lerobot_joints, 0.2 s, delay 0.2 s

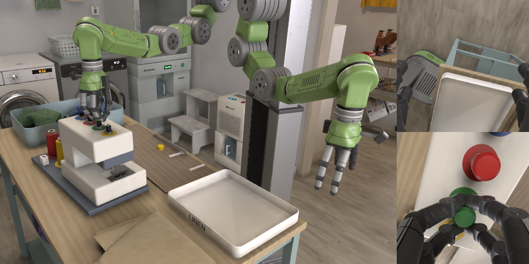R joints -32 45 26 34 131 134 -64, 583 120 1043, 0 0 -100, -68 -73 0, 0, tips 19 -3 146, 18 8 145, -18 3 146, -18 -3 145. L joints 95 -21 74 61 117 151 -125, 47 587 998, 0 0 -100, 84 55 0, 126, tips 18 74 147, 18 -74 147, -18 -74 147, -18 74 147. Torso joints 801. Base. Camera 619 1169 1422, -31 -87 -39, -94 33 1
{"right_j1.pos": -32.2, "right_j2.pos": 45.0, "right_j3.pos": 26.3, "right_j4.pos": 34.3, "right_j5.pos": 130.5, "right_j6.pos": 133.7, "right_j7.pos": -64.3, "right_grip.pos": 0, "right_thumb_x.pos": 19.1, "right_thumb_y.pos": -2.8, "right_thumb_z.pos": 145.6, "right_index_x.pos": 18.4, "right_index_y.pos": 8.0, "right_index_z.pos": 144.6, "right_middle_x.pos": -18.4, "right_middle_y.pos": 3.3, "right_middle_z.pos": 146.4, "right_ring_x.pos": -18.4, "right_ring_y.pos": -3.1, "right_ring_z.pos": 145.2, "left_j1.pos": 95.2, "left_j2.pos": -20.9, "left_j3.pos": 74.0, "left_j4.pos": 61.1, "left_j5.pos": 117.0, "left_j6.pos": 151.4, "left_j7.pos": -124.9, "left_grip.pos": 100, "left_thumb_x.pos": 18.4, "left_thumb_y.pos": 74.0, "left_thumb_z.pos": 146.6, "left_index_x.pos": 18.4, "left_index_y.pos": -74.1, "left_index_z.pos": 146.5, "left_middle_x.pos": -18.4, "left_middle_y.pos": -74.1, "left_middle_z.pos": 146.5, "left_ring_x.pos": -18.4, "left_ring_y.pos": 74.1, "left_ring_z.pos": 146.5, "t1.pos": 801.4, "forward.pos": 0.0, "left.pos": 0.0, "turn_left.pos": 0.0}

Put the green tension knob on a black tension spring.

{"right_j1.pos": -32.0, "right_j2.pos": 47.2, "right_j3.pos": 18.5, "right_j4.pos": 41.9, "right_j5.pos": 127.9, "right_j6.pos": 137.6, "right_j7.pos": -12.6, "right_grip.pos": 0, "right_thumb_x.pos": 18.2, "right_thumb_y.pos": 1.2, "right_thumb_z.pos": 143.7, "right_index_x.pos": 18.4, "right_index_y.pos": 4.0, "right_index_z.pos": 143.2, "right_middle_x.pos": -18.4, "right_middle_y.pos": -4.2, "right_middle_z.pos": 143.1, "right_ring_x.pos": -18.4, "right_ring_y.pos": 2.4, "right_ring_z.pos": 143.2, "left_j1.pos": 95.2, "left_j2.pos": -21.0, "left_j3.pos": 74.1, "left_j4.pos": 61.1, "left_j5.pos": 117.0, "left_j6.pos": 151.5, "left_j7.pos": -124.9, "left_grip.pos": 100, "left_thumb_x.pos": 18.4, "left_thumb_y.pos": 74.0, "left_thumb_z.pos": 146.6, "left_index_x.pos": 18.4, "left_index_y.pos": -74.1, "left_index_z.pos": 146.5, "left_middle_x.pos": -18.4, "left_middle_y.pos": -74.1, "left_middle_z.pos": 146.5, "left_ring_x.pos": -18.4, "left_ring_y.pos": 74.1, "left_ring_z.pos": 146.5, "t1.pos": 801.3, "forward.pos": 0.1, "left.pos": -0.1, "turn_left.pos": 0.0}
